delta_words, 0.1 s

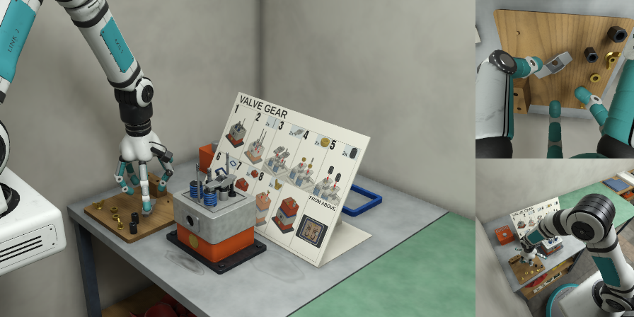R -237 667 1289, 1 100 9, -99 0 13, 60, tips 0 -38 147, 112 -36 129, 22 31 147, -22 31 147, -110 -36 131. Base. Camera 755, -1 42 91, 100 1 0

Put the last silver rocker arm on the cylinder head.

R right 1 down 22 away 2 tipaway 0 close 8t500506500i500500500m497496500r503496500l498499498 B500500500
